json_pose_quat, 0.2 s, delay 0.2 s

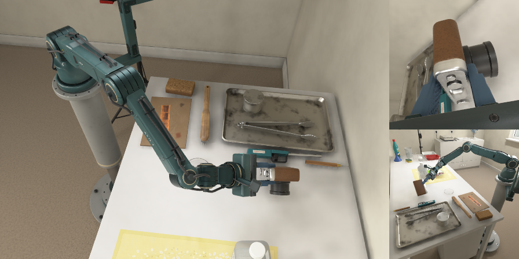R 647 278 118, 28 85 -44, 64 -51 -58, 36. Camera 879 -166 883, -50 38 -78, 60 80 0
{"arm": {"position": [0.647, 0.278, 0.118], "rotation": [0.436, -0.818, -0.232, -0.296], "gripper": 0.036}}

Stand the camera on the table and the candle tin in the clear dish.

{"arm": {"position": [0.617, 0.249, 0.162], "rotation": [0.389, -0.871, -0.205, -0.221], "gripper": 0.000}}
